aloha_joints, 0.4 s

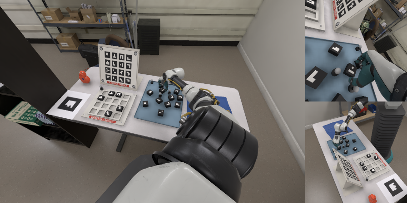R joints 9 51 61 60 -44 -14, 417 -643 50, 0 0 -100, 98 -22 0, 36, tips 15 12 124, 15 82 125, 6 44 74, -10 40 66, -21 40 59. Torso joints 415. Base. Head -50 51. Camera 42 -65 732, 40 -48 -78, -77 -64 0
[0.163, 0.892, 1.059, 1.039, -0.771, -0.246, 0.38, 0.015, 0.012, 0.124, 0.015, 0.082, 0.125, 0.006, 0.044, 0.074, -0.010, 0.040, 0.066, -0.021, 0.040, 0.059, 0.415, 0.000, 0.000, 0.000, -0.874, 0.891]

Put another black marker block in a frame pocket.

[0.199, 0.860, 1.001, 1.031, -0.760, -0.295, 0.30, 0.015, 0.017, 0.124, 0.015, 0.077, 0.125, 0.006, 0.044, 0.074, -0.010, 0.040, 0.065, -0.021, 0.040, 0.059, 0.415, 0.000, 0.000, 0.000, -0.874, 0.891]
